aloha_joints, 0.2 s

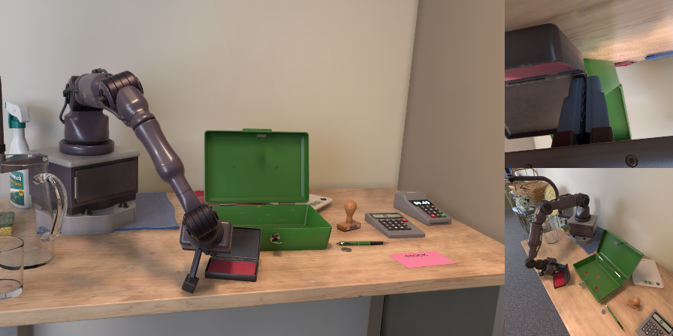R joints 26 79 21 63 15 84 36, 413 -7 45, -45 70 -56, -84 -54 0, 2. Camera 1131 -851 466, -58 78 -22, 80 60 5
[0.461, 1.370, 0.360, 1.105, 0.259, 1.465, 0.623, 0.02]

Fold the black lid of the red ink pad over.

[0.469, 1.491, 0.387, 0.943, 0.294, 1.641, 0.629, 0.05]
